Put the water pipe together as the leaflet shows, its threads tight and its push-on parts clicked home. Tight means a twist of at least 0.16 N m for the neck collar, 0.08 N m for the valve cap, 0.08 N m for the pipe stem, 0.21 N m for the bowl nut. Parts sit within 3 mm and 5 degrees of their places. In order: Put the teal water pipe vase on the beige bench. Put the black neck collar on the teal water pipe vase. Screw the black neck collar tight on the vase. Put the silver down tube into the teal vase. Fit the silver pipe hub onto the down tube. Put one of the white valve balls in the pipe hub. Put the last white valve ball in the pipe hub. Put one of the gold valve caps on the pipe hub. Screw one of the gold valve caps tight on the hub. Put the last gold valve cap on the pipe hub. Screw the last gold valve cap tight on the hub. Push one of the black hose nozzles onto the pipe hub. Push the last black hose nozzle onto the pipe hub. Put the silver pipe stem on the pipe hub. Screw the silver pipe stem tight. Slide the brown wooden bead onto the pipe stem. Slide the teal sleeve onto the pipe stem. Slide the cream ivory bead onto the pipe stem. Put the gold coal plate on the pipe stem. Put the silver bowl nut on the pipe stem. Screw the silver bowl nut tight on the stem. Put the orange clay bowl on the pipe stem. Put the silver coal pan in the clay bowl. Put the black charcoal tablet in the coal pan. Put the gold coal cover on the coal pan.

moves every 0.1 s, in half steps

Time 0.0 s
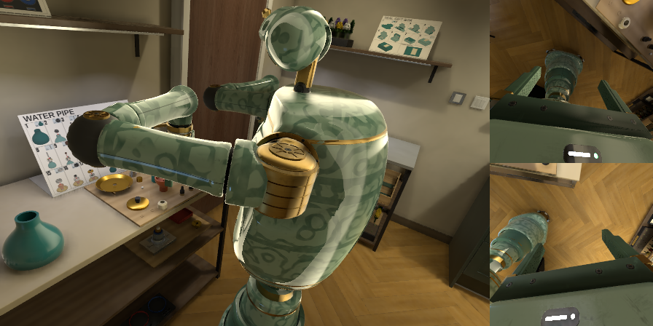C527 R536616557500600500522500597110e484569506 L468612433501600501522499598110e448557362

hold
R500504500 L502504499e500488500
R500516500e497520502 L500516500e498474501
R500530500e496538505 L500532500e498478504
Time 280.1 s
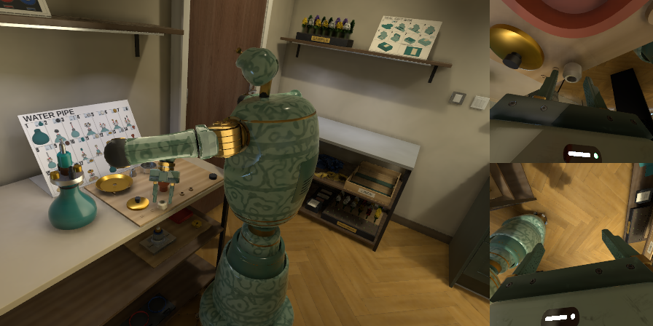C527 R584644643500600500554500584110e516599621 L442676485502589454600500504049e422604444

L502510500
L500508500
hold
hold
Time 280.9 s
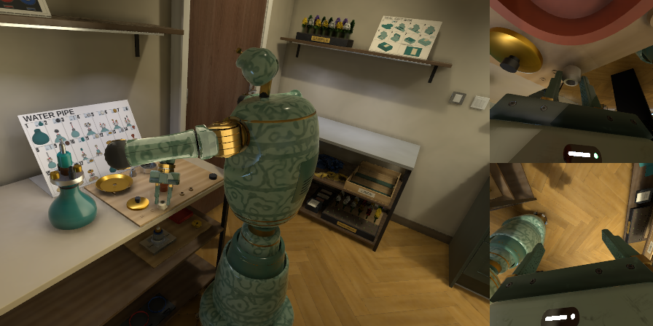C527 R584644643500600500554500584110e516599621 L442678485502589454600500504035e422606444

hold
hold
L500484500500502500500
L498468499502508500500
L491458496500518500500
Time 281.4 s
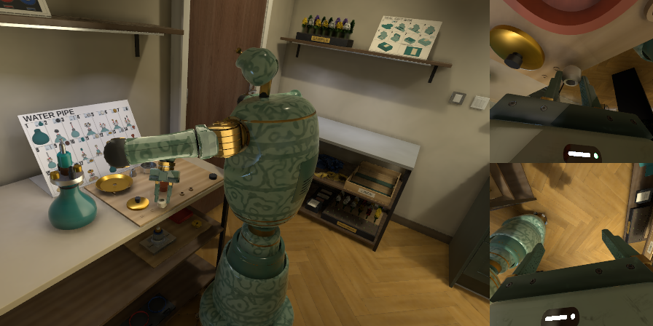C527 R584644643500600500554500584110e516599621 L441674485501589455600500501035e422603443

L482454494500528500500
L470450489500534500500
L461448485498534500500
L457446484499536502500
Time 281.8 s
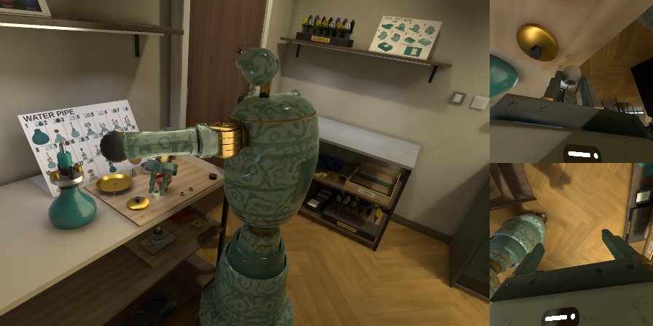C527 R584644643500600500554500584110e516599621 L435663482490589456597500477035e422596439

L457444484499536502500
L457446484498536500500
L457446484498536500500
L457446484500536500500
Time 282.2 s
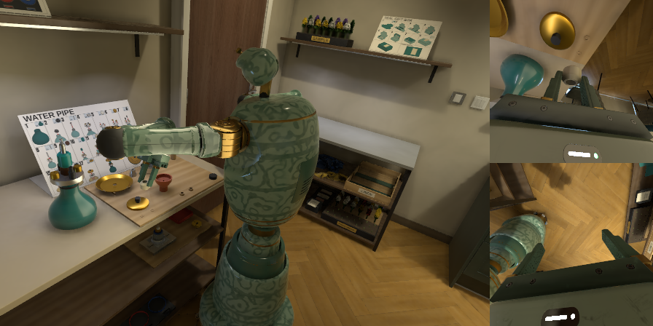C527 R584644643500600500554500584110e516599621 L425651479478589460587500451035e424590430

L457444486500536502500e518492456
L457444486499534502500
L457446486498534500500
L457446486500536500500
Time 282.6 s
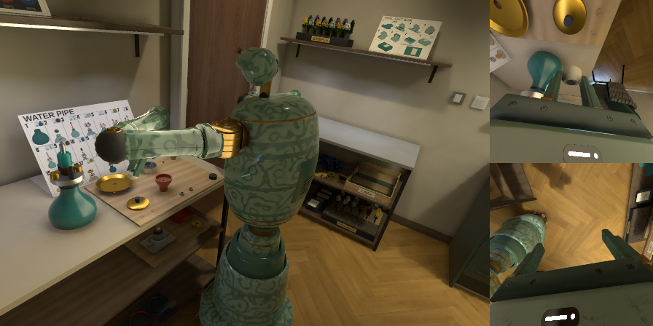C527 R584644643500600500554500584110e516599621 L416639476468589468571500429035e428588421

L457446486500536502500
L459446486500536502500
L460444488499536502500
L458446488499536502500
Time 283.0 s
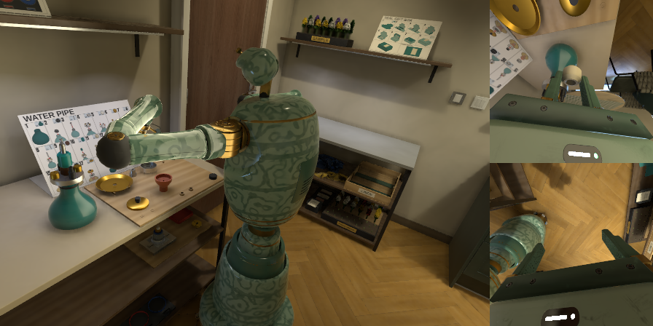C527 R584644643500600500554500584110e516599621 L406627473459589478548501412035e433588413

L457446486500536500500
L459444486500538500500
L460444488500536502500
L460444488500536502500
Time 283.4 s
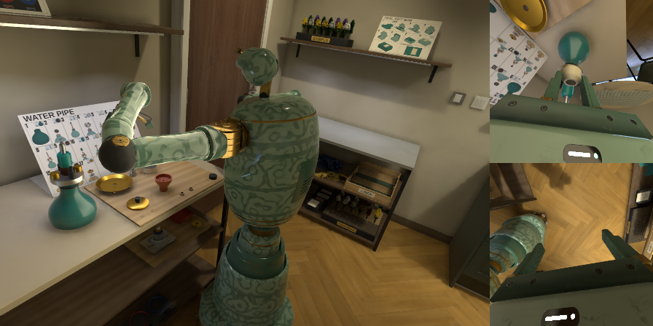C527 R584644643500600500554500584110e516599621 L397615470455589491522501402035e437587407

L460446488500536502500
L462446487500536502500
L462446487500538502500
L457450486499538502500
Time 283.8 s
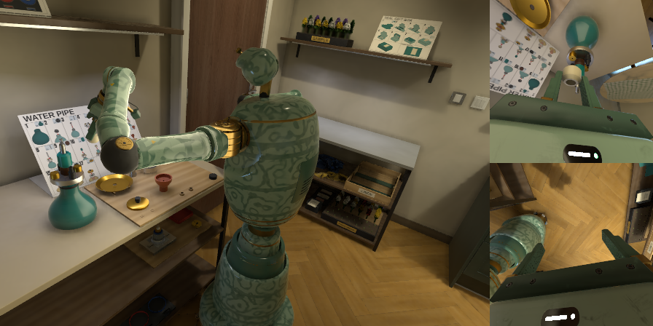C527 R584644643500600500554500584110e516599621 L388603467454589504494502400035e439586405

L452458483499536502500
L448470482500536500500
L446482481500536500500
L448492480500536502500
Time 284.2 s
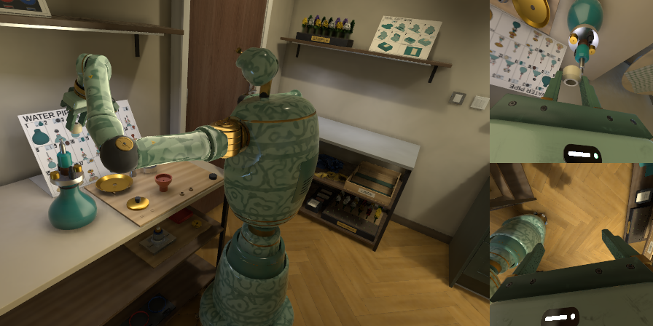C527 R584644643500600500554500584110e516599621 L377596463457589517467502406035e438586406

L454498483501536504500
L466504488500532502500
L475510492499528502500
L486516495499518502500
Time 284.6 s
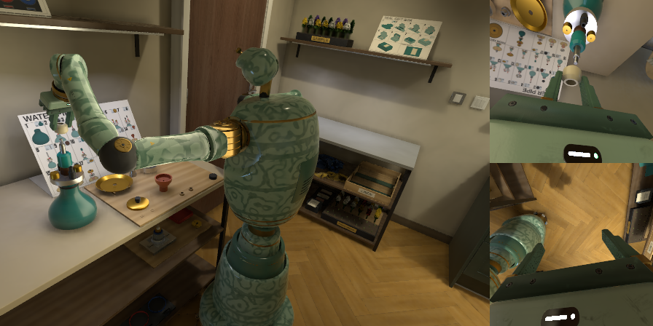C527 R584644643500600500554500584110e516599621 L368597461461588528444502417035e437587407

L495518497
L500510498
hold
L500500500
hold
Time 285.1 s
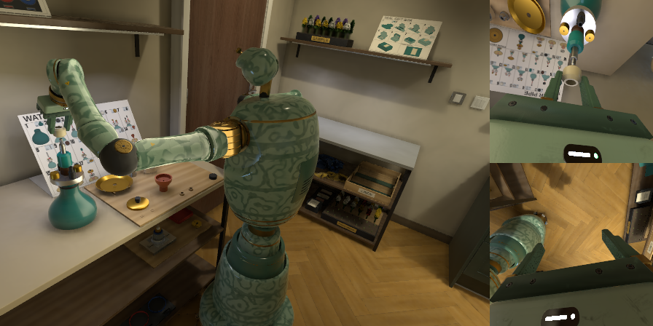C527 R584644643500600500554500584110e516599621 L367599460461588528442501418034e438588406

L502500500
L502502500
L502504500500500498500
L502504500
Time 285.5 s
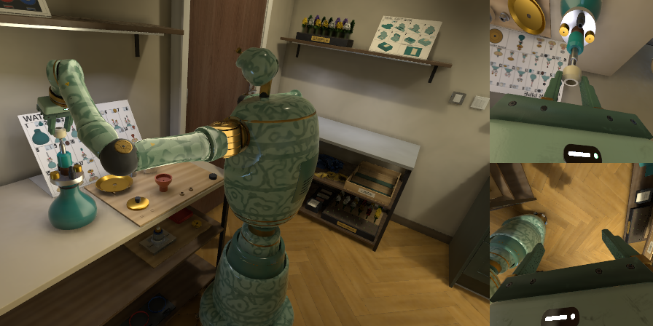C527 R584644643500600500554500584110e516599621 L367600460462588528442501418034e438588406

L502504500
L502508500
L502508500
L500508498
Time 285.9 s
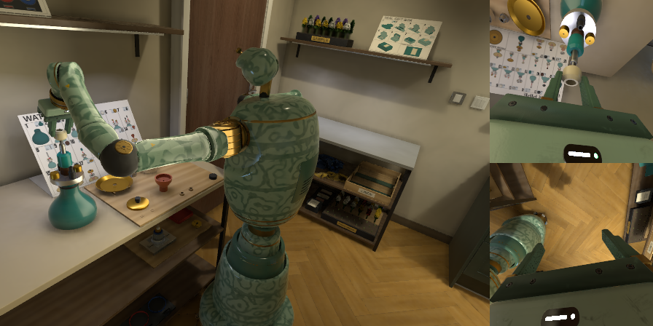C527 R584644643500600500554500584110e516599621 L368602460462588528442501418034e438588406

L500508498
L502510500
L502510500
L502508500
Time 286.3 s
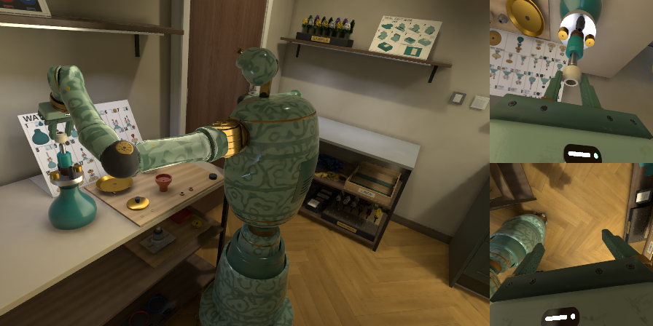C527 R584644643500600500554500584110e516599621 L368604460462588528442501418034e439589405

L500508500
L500510500
L502510500
L502510500
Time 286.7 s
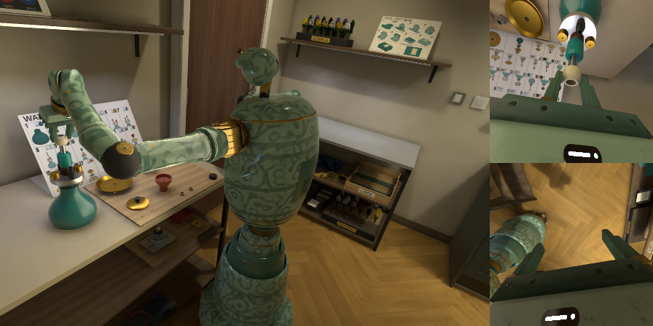C527 R584644643500600500554500584110e516599621 L368606460462588528442501418034e440589404

L500508500
L500504500
hold
hold
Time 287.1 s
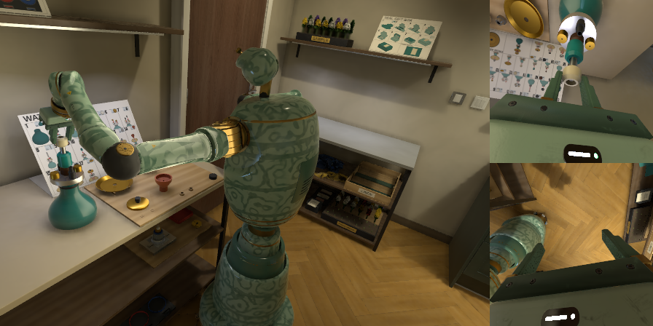C527 R584644643500600500554500584110e516599621 L367607460462588528442501418034e440589404

L502510500
L502522500
L500524500
L500518498
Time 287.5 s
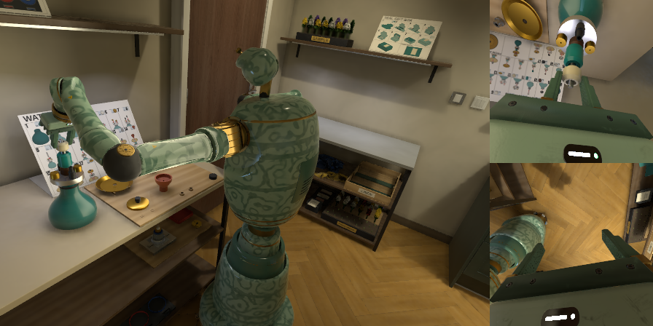C527 R584644643500600500554500584110e516599621 L367612460462588528442501418034e441590403

L502514500
L502510500
L502506500
hold
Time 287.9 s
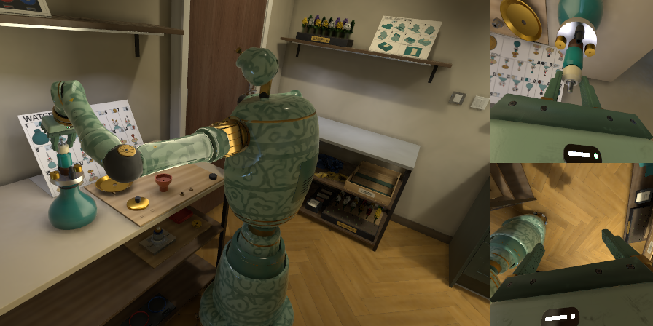C527 R584644643500600500554500584110e516599621 L368614460462588528442501418034e442590402

hold
L500502500500500500510
hold
hold
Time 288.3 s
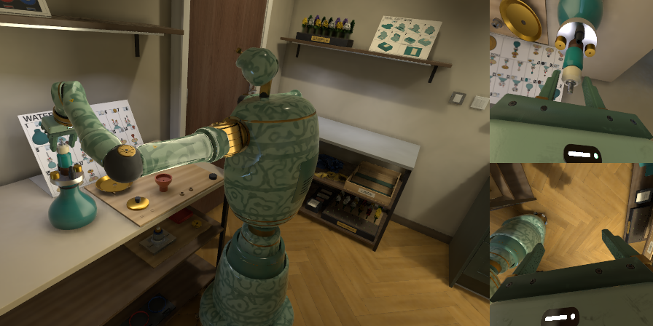C527 R584644643500600500554500584110e516599621 L367614460462588528442501418044e442590402

hold
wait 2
L509480494
L517462487
L525446483
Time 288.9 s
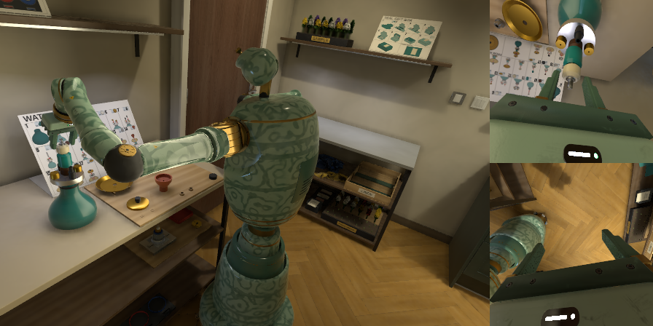C527 R584644643500600500554500584110e516599621 L369610459462588528442501418044e443589401

L525442485
L521454503494502501500
L515470527488502503500
L509490558483502504500
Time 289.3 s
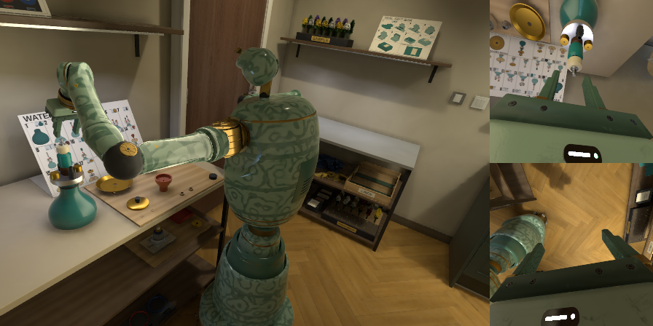C527 R584644643500600501554499584110e516599621 L374600460461588525442497419044e441588403

L506504581479504505469
L510526588477504506500
L513544585475504506500
L514558581475504508500
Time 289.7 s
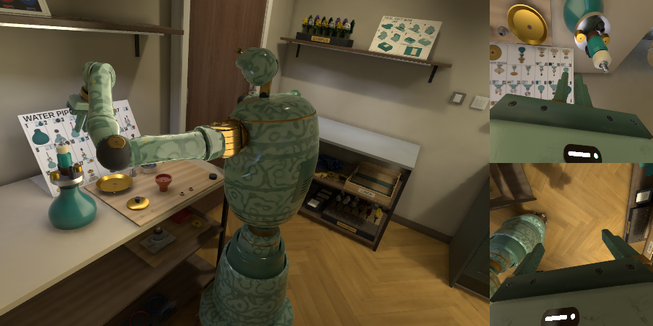C527 R584644643500600500554499584110e516599621 L376606478457590510440480423013e430590416

L515566577475504508500
L519570574475504508500
L522570571475504508500
L526570568477504508500
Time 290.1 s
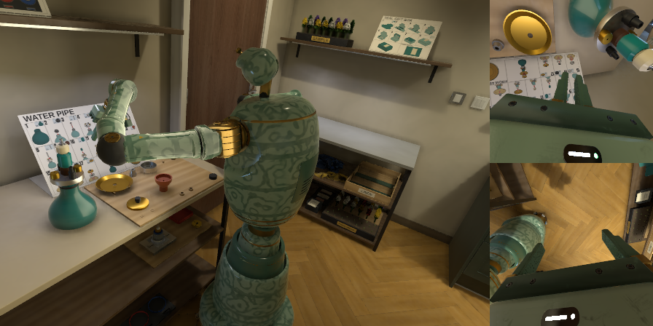C527 R584644643500600500554499584110e516599621 L380621495452587494440462430013e424595431

L527570567477504508500
L533570566477504508500
L537568565478504510500
L541566564476504510500
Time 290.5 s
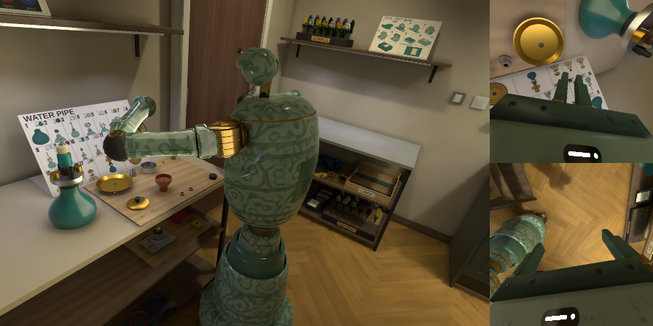C527 R584644643500600500554499584110e516599621 L387637509446582480441446440013e420600448

L546568560475504508500e496504590
L548568560477504508500e501494593
L547568556478504510500e509492599
L547570546478504510500e518508595
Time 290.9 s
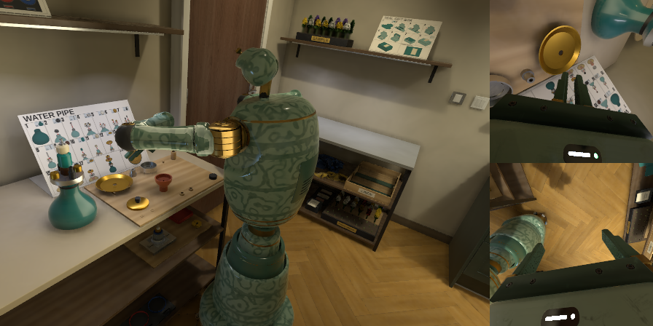C527 R584644643500600501554499584110e516599621 L397652523440572467444432453013e421600470

L546574534478504510500e524520585
L533574514481504507500e522524562
L516566498485504506500e519530534
L502550493
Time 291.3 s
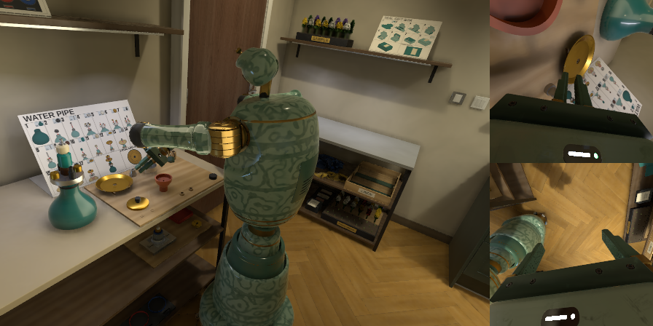C527 R584644643500600500554500584110e516599621 L404668527434562458448422466013e426606484

L496530493498502500500
L497514495
hold
hold
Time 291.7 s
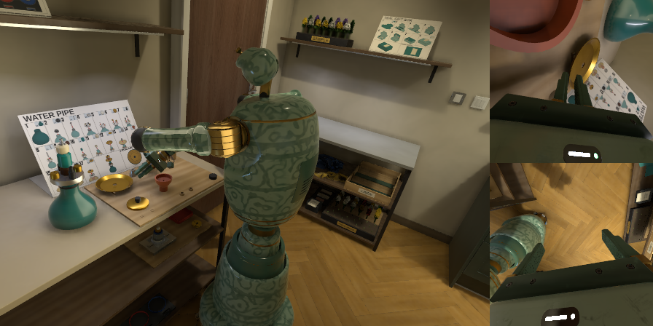C527 R584644643500600500554500584110e516599620 L403672526434562458448421467013e427609484

hold
hold
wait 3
L490508494
L481516488
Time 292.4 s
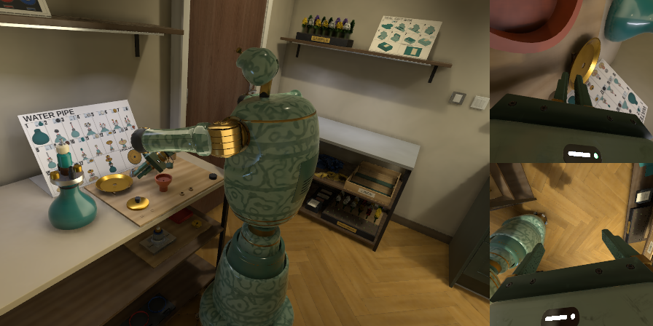C527 R584644643500600500554500584110e516599621 L401674525434562458448422467013e427610483

L478520485
L480520485
L482516488
L487510491
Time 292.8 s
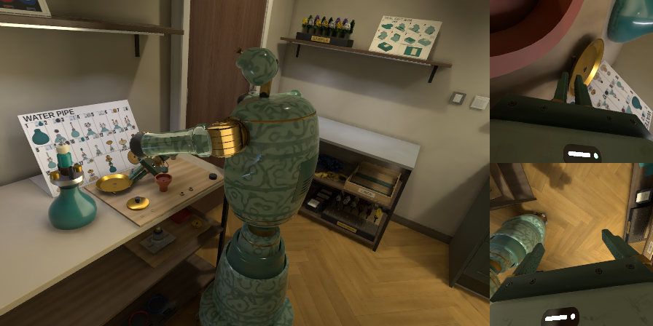C527 R584644643500600500554500584110e516599621 L397678522434562458448421467013e427613480

L495504495
hold
hold
L500500500502500500486
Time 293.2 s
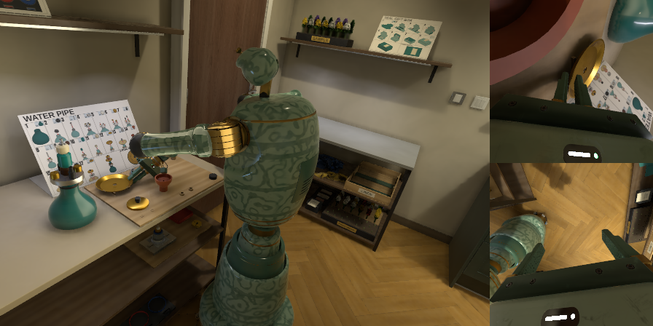C527 R584644643500600500554500584110e516599621 L397678522434562458448422467011e427613480

hold
hold
L502498500
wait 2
L500480498
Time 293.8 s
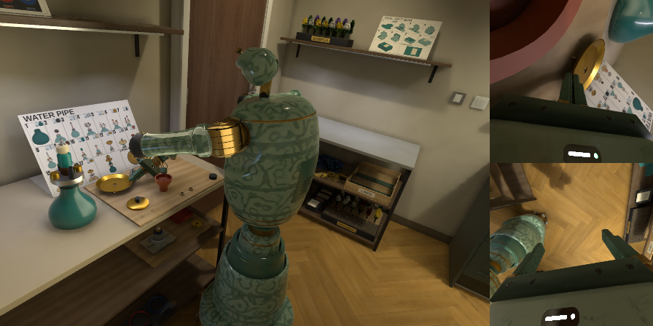C527 R584644643500600500554500584110e516599621 L397678522434563458447422466002e426613479

L498458499500502500500
L484434496500506500500
L473418490498508500500
L466410482498508500500
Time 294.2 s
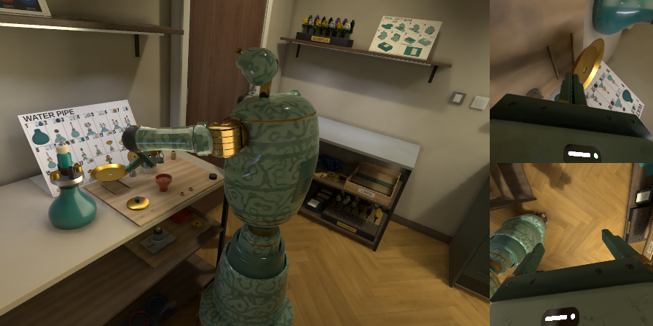C527 R584644643500600500554500584110e516599621 L392663521432563462445422469002e423605474

L467406475499510502500
L470406471499512502500
L473406468500510500500
L475406465500510500500
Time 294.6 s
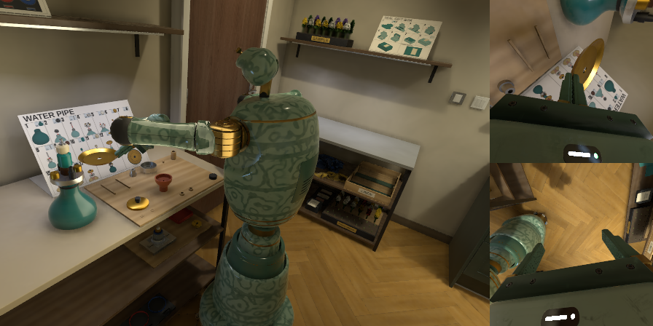C527 R584644643500600500554500584110e516599621 L386642514429563469443423474002e419594462

L477404465499510502500
L480404464499510502500
L487404464499510502500
L494404462498510500500
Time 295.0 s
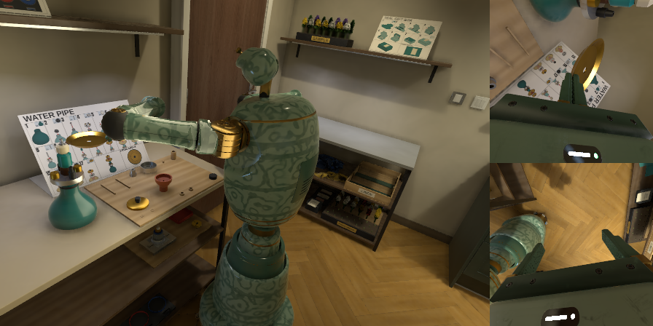C527 R584644643500600500554500584110e516599621 L382621506426563475441422479002e420584449

L498404461500510500500
L504406458500510502500
L507408453499512502500
L508420440498510500500
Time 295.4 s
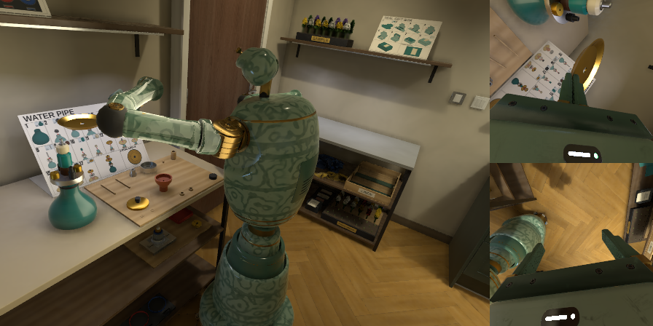C527 R584644643500600500554500584110e516599621 L383601496424563482439422485002e423576436

L506436426500510500500
L504464412500510502500
L504490402499510502500
L502506402499510502500
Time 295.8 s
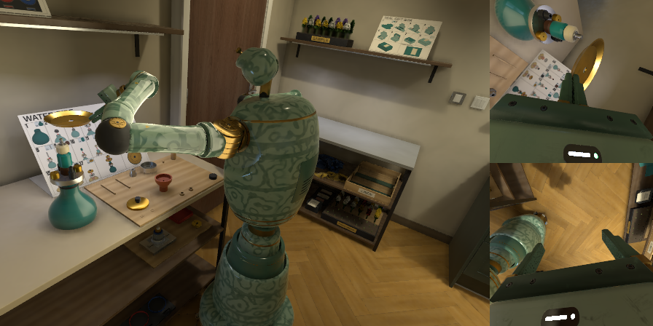C527 R584644643500600500554500584110e516599621 L384595477422562488439422490002e431579416

L502516409500510500500
L502520425500508500500
L502520444499506502500
L500520467499504502500
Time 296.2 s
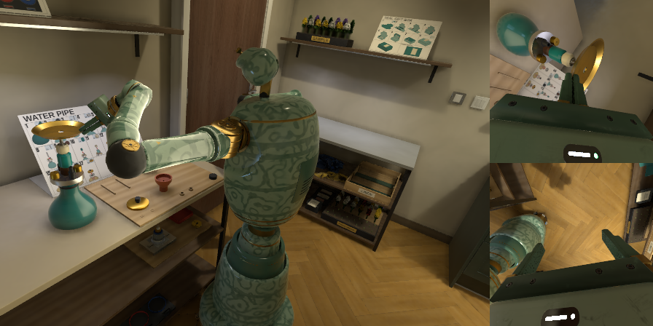C527 R584644643500600500554500584110e516599621 L384599462421561493439421494002e445585399

L500520485500502500500
L501514496
L502504500
hold
hold
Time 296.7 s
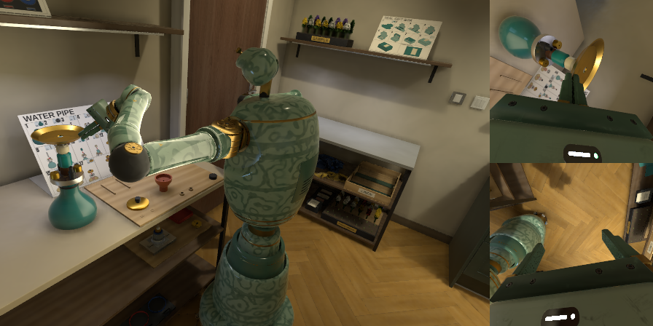C527 R584644643500600500554500584110e516599621 L384602461422562493438422494002e447586397

hold
L502502501499500502500
L502506501497500505500
L502508501
L502508500
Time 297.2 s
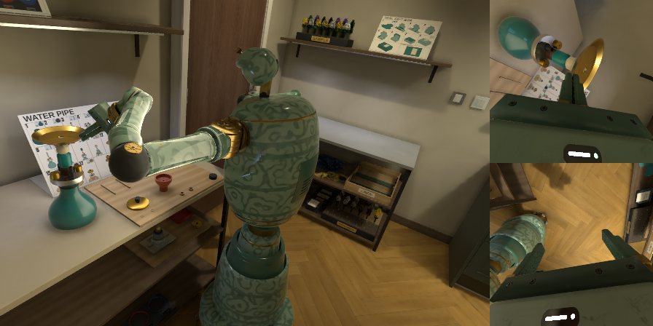C527 R584644643500600500554500584110e516599621 L384603461421560493440420495002e447586397

L502508500
L500508500
L500510500
L502510500
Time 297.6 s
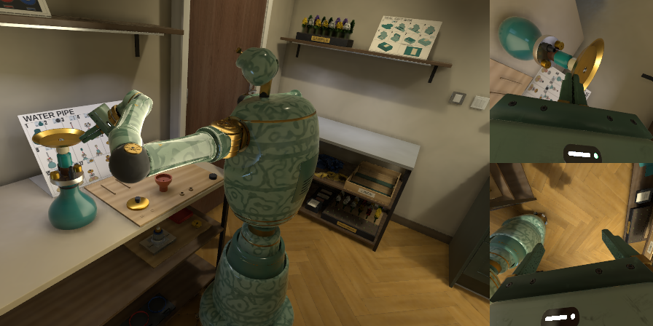C527 R584644643500600500554500584110e516599620 L384606461421561493440420495002e447586397

L502508500
L502508500
L502508500
L502508500
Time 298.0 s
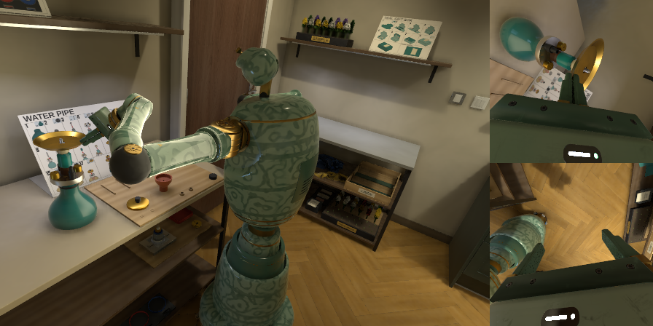C527 R584644643500600500554500584110e516599621 L384608461421560493440420495002e448587396

hold
L500500500
hold
hold
L502500500
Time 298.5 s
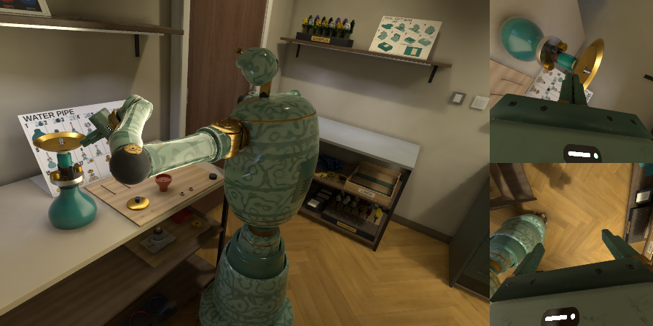C527 R584644643500600500554500584110e516599621 L384609461421560493440420495002e448587396

L502502500
L502504500
hold
hold
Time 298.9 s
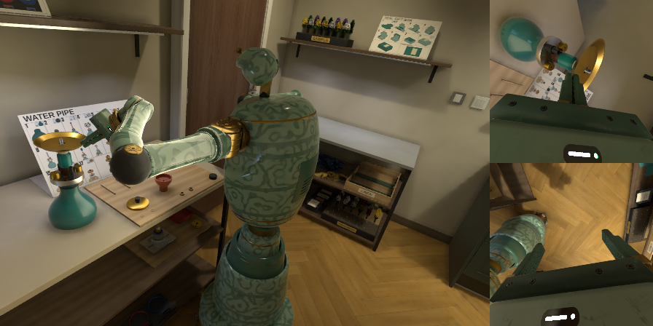C527 R584644643500600500554500584110e516599621 L384609461420560492441420495002e448587396

hold
L500502498501500498512
hold
hold
